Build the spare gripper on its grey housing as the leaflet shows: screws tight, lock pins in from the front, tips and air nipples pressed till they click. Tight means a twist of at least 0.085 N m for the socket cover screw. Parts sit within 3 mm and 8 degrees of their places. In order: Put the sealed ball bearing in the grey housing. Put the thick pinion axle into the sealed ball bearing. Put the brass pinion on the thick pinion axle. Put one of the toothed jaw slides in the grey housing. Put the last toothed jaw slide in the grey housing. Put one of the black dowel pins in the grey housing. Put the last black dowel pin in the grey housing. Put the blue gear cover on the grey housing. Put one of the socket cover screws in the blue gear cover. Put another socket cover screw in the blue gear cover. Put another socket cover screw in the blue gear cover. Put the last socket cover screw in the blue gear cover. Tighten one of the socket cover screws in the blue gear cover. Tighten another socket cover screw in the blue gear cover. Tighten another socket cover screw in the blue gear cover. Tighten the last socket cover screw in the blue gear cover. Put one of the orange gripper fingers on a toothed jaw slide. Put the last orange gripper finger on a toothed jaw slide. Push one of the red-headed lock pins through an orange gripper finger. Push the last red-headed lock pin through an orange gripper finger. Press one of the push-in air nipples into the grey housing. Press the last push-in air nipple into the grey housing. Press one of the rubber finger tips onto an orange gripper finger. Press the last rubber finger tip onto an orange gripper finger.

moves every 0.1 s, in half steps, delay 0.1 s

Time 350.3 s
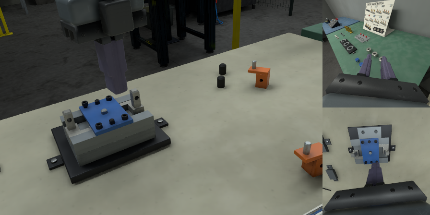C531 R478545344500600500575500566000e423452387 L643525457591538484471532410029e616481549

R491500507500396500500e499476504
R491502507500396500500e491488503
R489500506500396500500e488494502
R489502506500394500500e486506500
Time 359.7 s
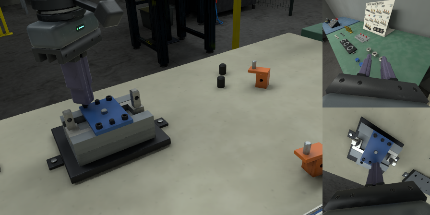C531 R462554353500600500472500404000e407452390 L643525457591538484471532410029e616480549

R500498500500394500500e494504501
R500500500500394500500
R498502500502394500500
R500500500500400500500
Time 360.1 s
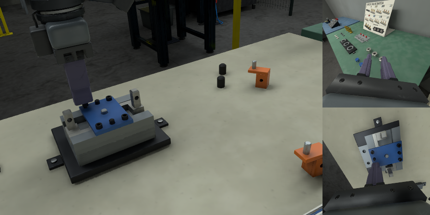C531 R462554354500600500550500414000e406452390 L643525457591538484471532410029e616481549

R500506500500438500500
R500514502500486500500
R502512502500542500500
R502512502500588500500
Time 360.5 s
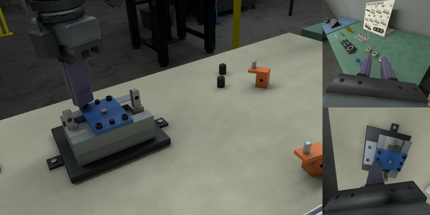C531 R462554353500600500575500434000e407450390 L643525457591538484471532410029e616480549

R500512502500608500500
R500512502500610500500
R500512500500610500500e494522499
R500512500500612500500e496516499
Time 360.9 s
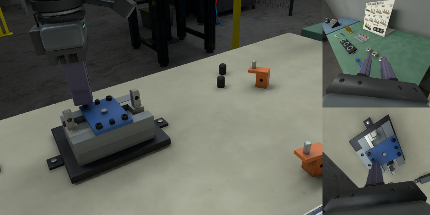C531 R462554354500600500507500400000e406454390 L643525457591538484471532410029e616480549

R500512500500612500500e496514499
R500512500498612500500e498512500
R500512500498612500500
R500510500500612500500
